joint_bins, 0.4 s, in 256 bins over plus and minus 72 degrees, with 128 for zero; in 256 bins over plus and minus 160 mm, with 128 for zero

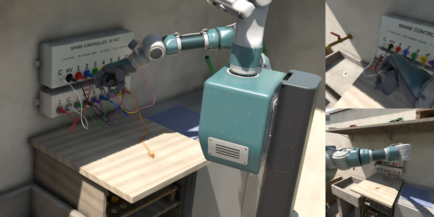R joints 115 73 -121 112 78 -35 62, 558 -220 213, 8 47 -88, 99 -11 3, 10, tips 17 29 107, 18 65 108, 6 43 74, -10 40 66, -22 39 59. Torso joints 726. Base. Camera -255 1251 864, 35 -86 -38, -91 -41 9

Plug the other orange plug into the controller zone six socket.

99 134 155 115 192 116 30 27 128 128 128 128 128 128 128 128 128 128 128 128 128 128 128 130 128 128 128
